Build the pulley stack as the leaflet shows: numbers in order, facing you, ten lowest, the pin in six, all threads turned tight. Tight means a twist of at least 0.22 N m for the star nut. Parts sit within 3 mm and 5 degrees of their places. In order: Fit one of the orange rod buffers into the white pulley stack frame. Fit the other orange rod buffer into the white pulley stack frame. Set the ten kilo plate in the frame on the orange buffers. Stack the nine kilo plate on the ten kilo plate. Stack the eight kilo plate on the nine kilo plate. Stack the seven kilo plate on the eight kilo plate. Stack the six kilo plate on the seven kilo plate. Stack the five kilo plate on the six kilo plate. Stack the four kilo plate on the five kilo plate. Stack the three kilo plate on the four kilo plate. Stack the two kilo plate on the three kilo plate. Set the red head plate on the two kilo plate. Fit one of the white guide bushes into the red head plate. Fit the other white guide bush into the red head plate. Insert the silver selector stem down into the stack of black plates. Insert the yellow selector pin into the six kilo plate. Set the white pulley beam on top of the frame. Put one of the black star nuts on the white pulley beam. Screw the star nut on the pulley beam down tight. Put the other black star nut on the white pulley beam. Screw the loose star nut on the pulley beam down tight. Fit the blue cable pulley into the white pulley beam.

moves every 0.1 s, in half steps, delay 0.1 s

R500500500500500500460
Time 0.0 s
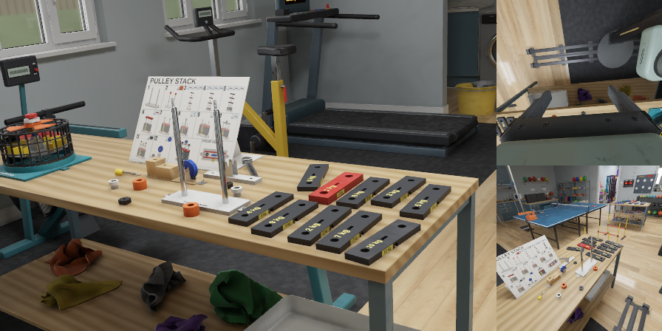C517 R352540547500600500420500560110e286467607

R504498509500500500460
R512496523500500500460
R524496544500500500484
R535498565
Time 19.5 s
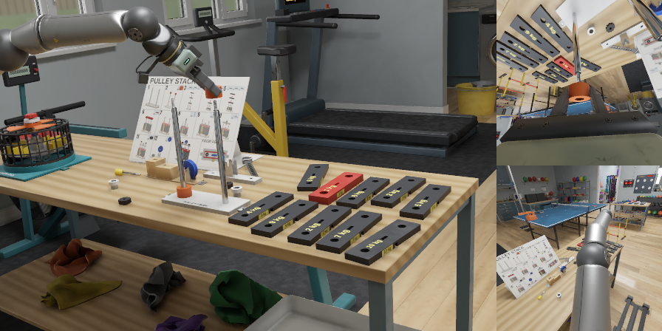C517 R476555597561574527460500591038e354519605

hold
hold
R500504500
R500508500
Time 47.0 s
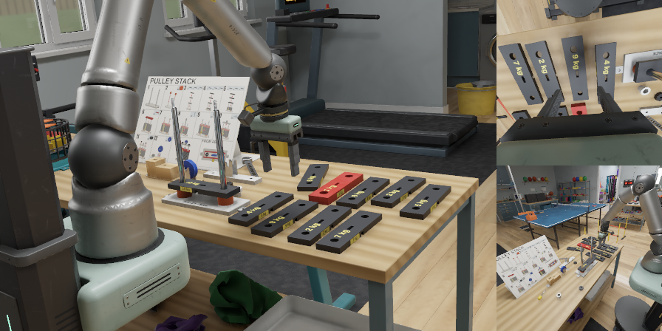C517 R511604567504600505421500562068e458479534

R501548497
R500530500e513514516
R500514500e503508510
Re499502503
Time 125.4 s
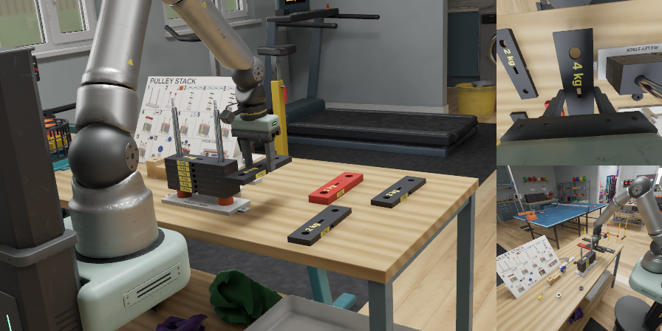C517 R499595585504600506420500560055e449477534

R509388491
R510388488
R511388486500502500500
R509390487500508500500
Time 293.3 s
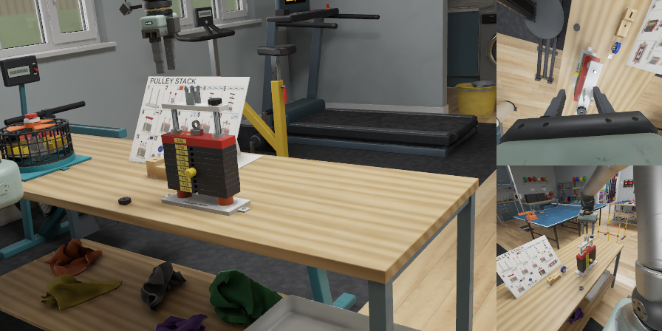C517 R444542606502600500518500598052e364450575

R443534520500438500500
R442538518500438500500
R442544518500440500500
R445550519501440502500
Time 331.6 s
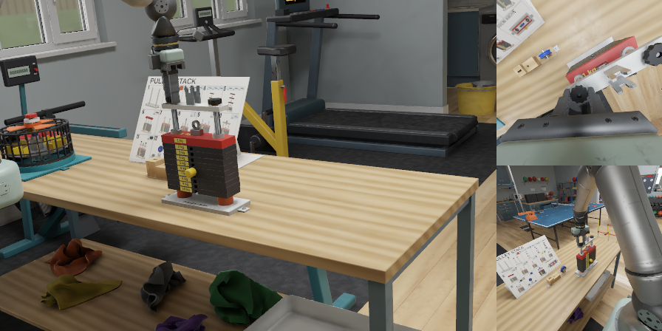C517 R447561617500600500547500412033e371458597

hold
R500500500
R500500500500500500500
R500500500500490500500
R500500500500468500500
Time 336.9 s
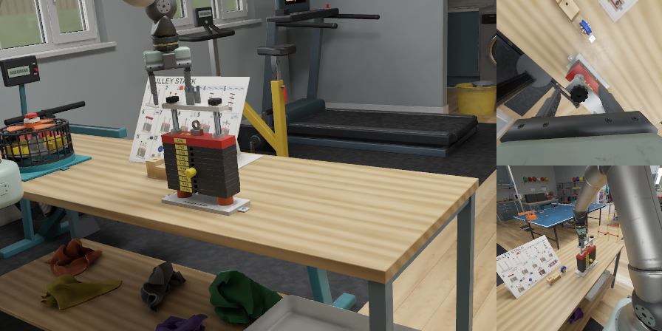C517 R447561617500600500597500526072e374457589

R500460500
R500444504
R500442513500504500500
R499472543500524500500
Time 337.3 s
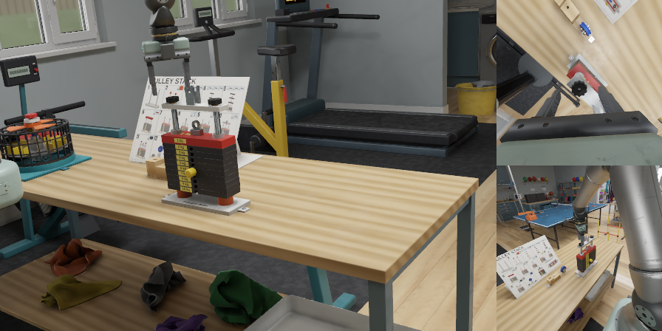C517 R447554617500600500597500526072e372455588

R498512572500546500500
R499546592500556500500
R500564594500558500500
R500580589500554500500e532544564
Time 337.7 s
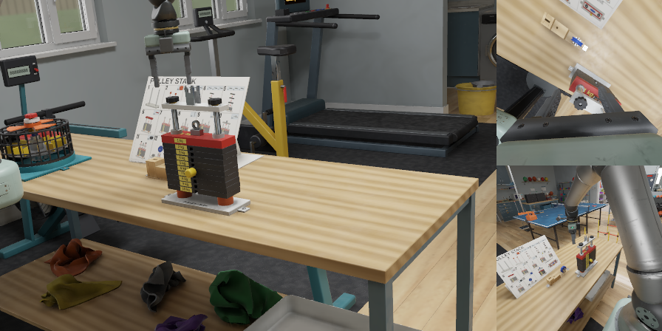C517 R447556634500600500600500491072e374460599

R498592581500550500500
R498600568502546499500
R499606556502540499500
R500610540500534500500
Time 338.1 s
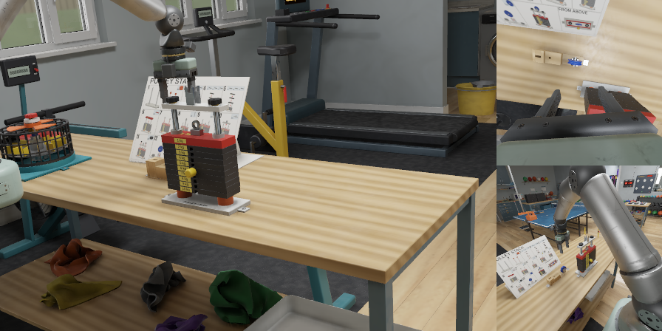C517 R447574649500600500591500459072e379469610

R500608527500526500500
R499594516502516499500
R500574509
R499548503502502499500
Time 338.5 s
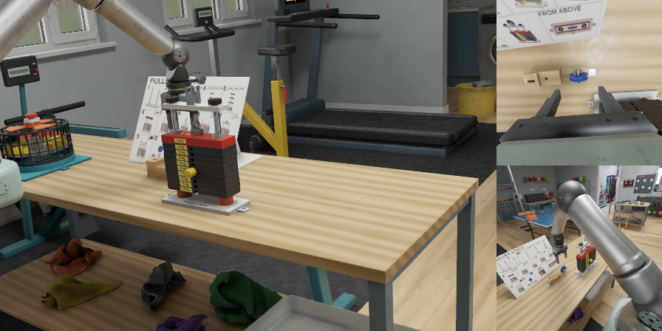C517 R446599656499600500581501441072e386484621

R500528500
R500512500
R500504500
hold
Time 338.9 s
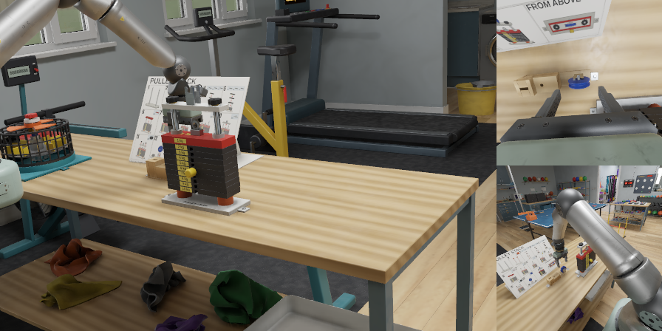C517 R446604656500600500581501441072e387486622

hold
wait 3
R500514500
R500528500
R501542502497500499500
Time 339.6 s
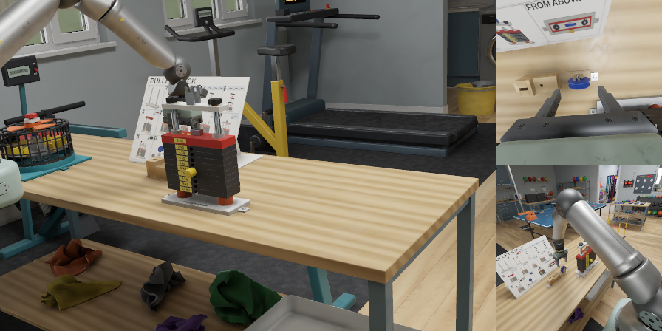C517 R446606656500600501581501441072e388488623

R501548502e515530508
R498546501e518528504
R501538497e513522504
R500530500e508518507
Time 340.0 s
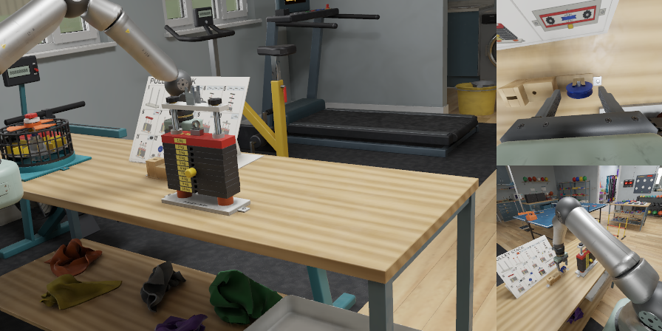C517 R446616656500600499581500441072e391494625

R498522501
hold
R500502500
hold
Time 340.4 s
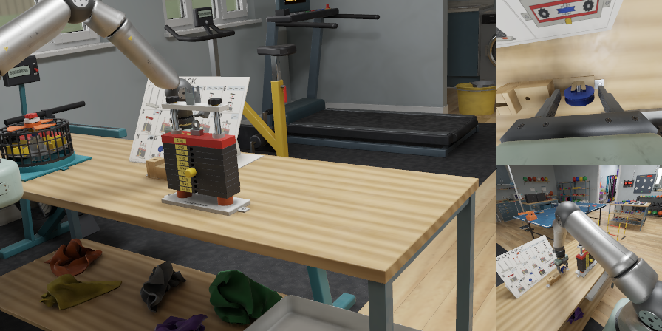C517 R446620656500600499581500441072e392496626

hold
R501500502500500500460
R501500502500500500460
R500500500500500500460
R500500500500500500490
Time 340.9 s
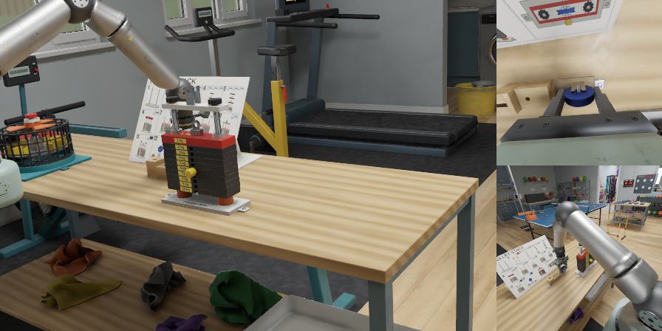C517 R446620656500600499581500441054e392496626

R500498500500500500490
R500484500500500500490
R500468500
R500454500
R499446498
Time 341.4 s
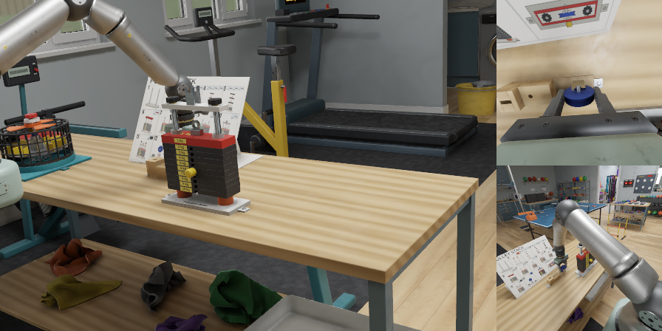C517 R446615656500600500581500441054e390492625

R499452498
R500466500
R501484502
hold
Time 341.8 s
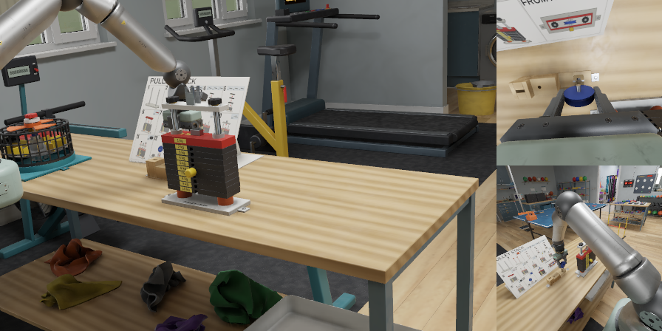C517 R446606656500600499581500441054e388487623

R500500500
hold
R500498500
R500482500
R501460497
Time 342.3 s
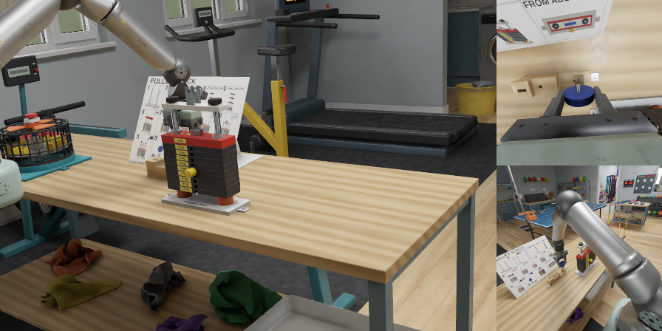C517 R446606656500600499581500441054e387486623

R501432493
R504410487
R508394476
R510388466e476444452
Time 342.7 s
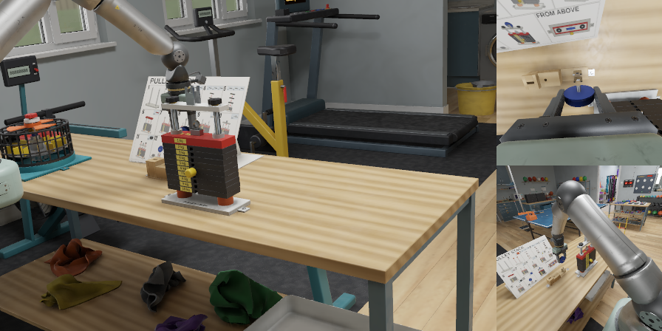C517 R447589654500600500581499441054e382476617

R512388453
R516394443
R520400434
R523406426
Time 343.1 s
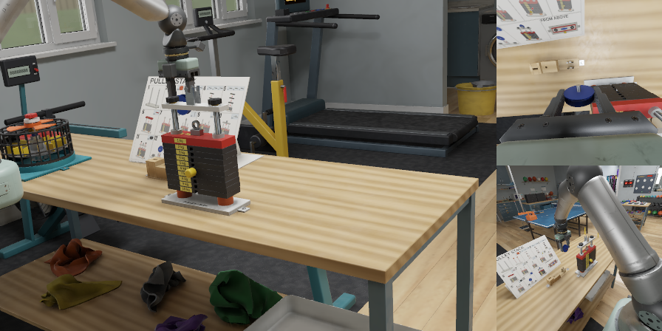C517 R450565643500600500581500441054e377465606

R526414418
R528424412
R529436405
R527450406499500503500
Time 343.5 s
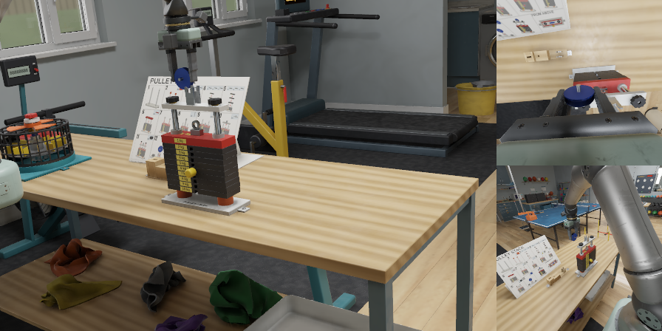C517 R456547625500600500581500441054e375459595

R525472416
R522494433
R511510459
R504516482
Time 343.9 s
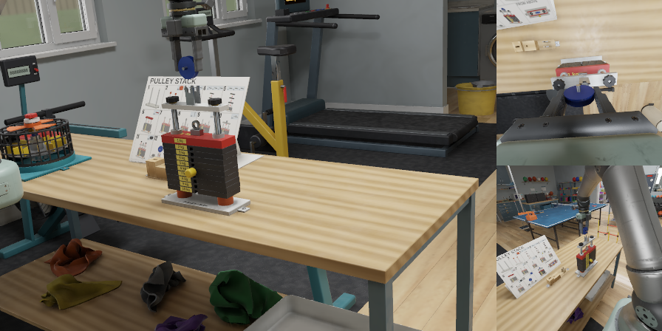C517 R461542609499600500581501441054e376458591

R503512496
R502504499
hold
hold
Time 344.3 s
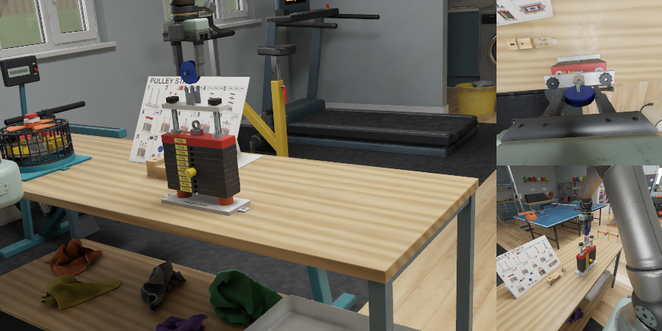C517 R461544607499600499581500441054e377459590

hold
R500504500
R500508500
R500512500
R500512500499500498500
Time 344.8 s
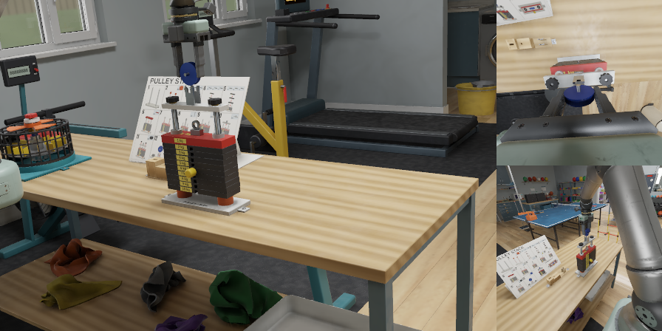C517 R461546607499600499581500441054e377459591

R500510500
R498510501
R500510500
R500510500
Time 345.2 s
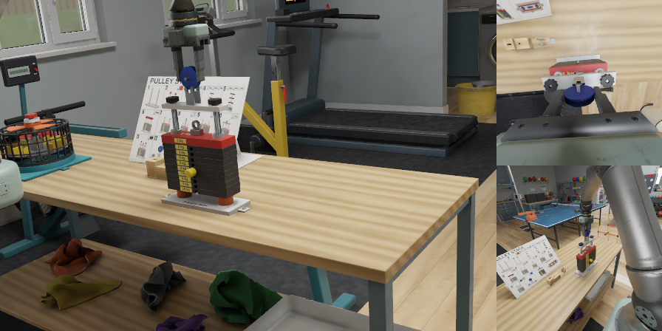C517 R461548607500600499581499441054e377459591

R500510500
R500510500
R500510500
R500510500
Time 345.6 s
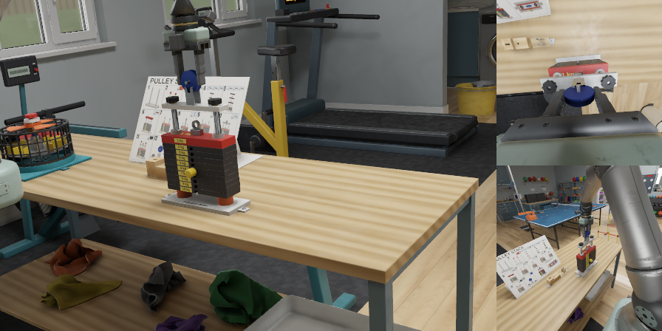C517 R461550607500600499581499441054e378460591

R500510500
R500510500
R500510500
R500510500
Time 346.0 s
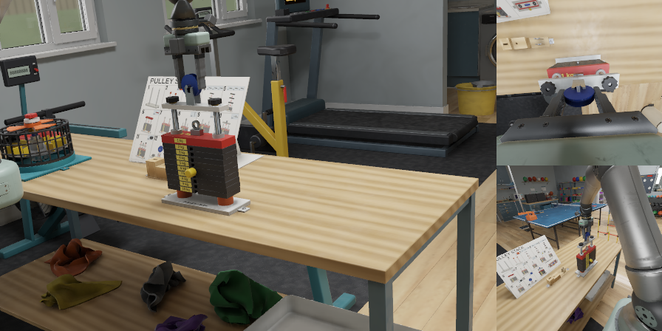C517 R461553607500600499581499441054e379460592

R500510500
R500510500
R500510500
R500510500
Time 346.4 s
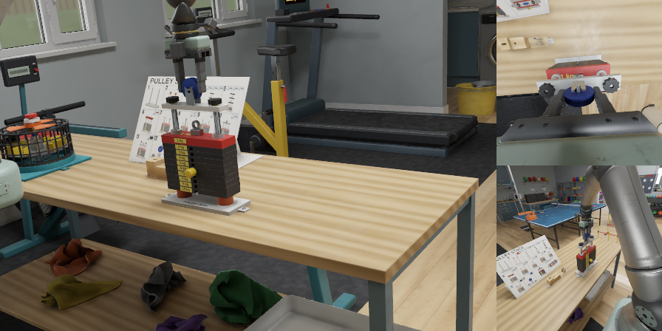C517 R461555607500600499581499441054e379461592

hold
hold
R500504500500500500518
hold
hold
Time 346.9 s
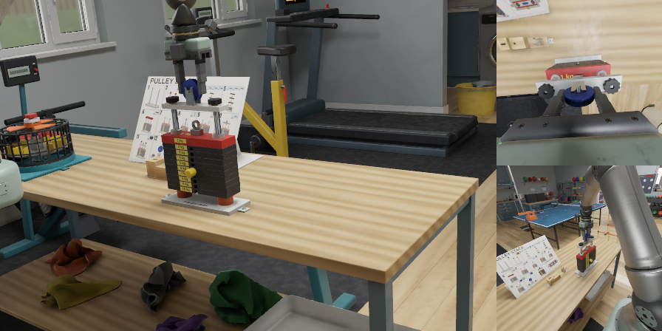C517 R461556607500600499581499441058e380461592

hold
R498498501
hold
R500500500
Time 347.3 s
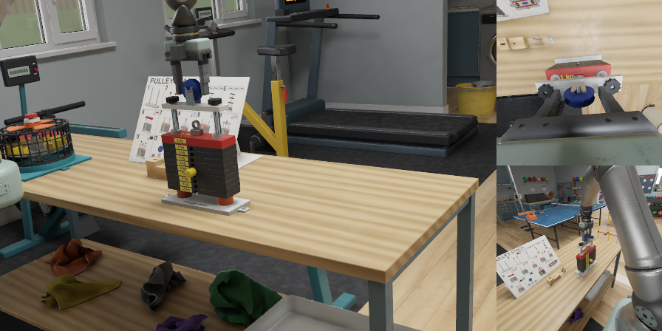C517 R461556607500600499581499441072e380461592

hold
hold
R500482500
R500464500
R500442500
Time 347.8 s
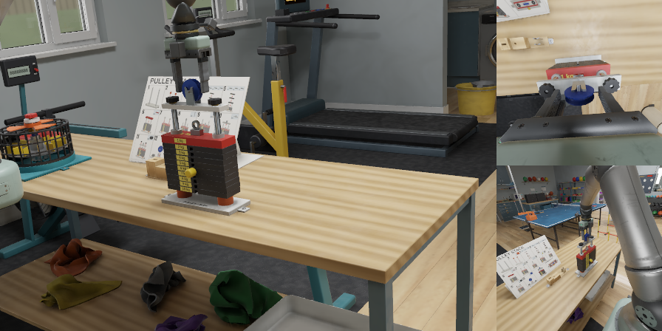C517 R461552607500600499581499441072e379460592

R500428500
R500428500
R500436500
R500454500
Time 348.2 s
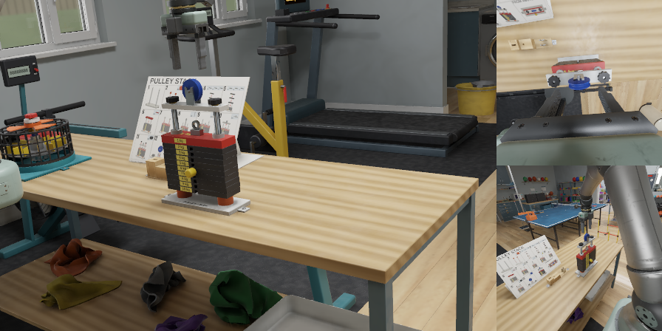C517 R461537607500600499581499441072e375457590

R500474500
R500490500
hold
hold
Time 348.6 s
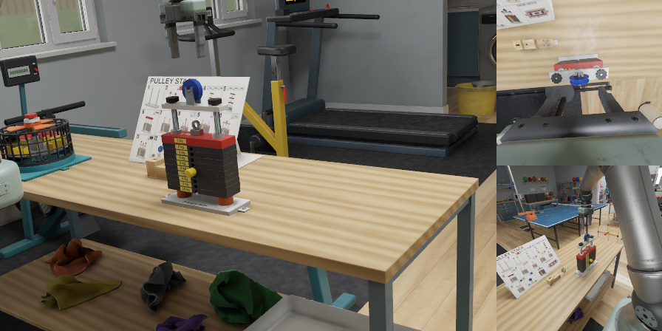C517 R461534607500600499581499441072e374457590

hold
hold
hold
hold
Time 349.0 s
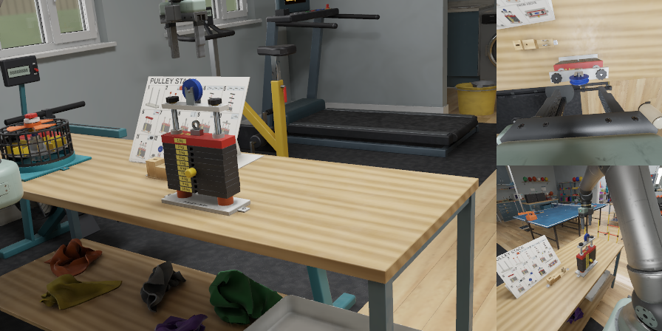C517 R461534607500600499581499441072e374457589

hold
hold
hold
hold
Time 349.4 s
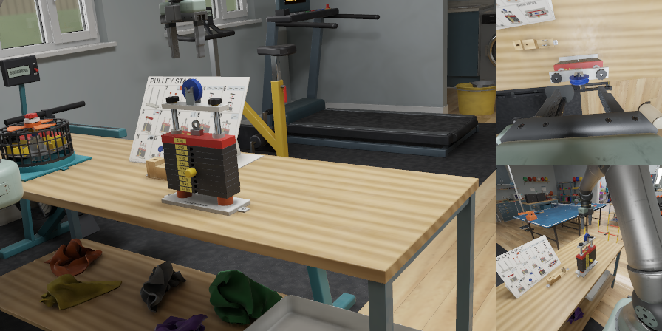C517 R461534607500600499581499441072e374457589

done
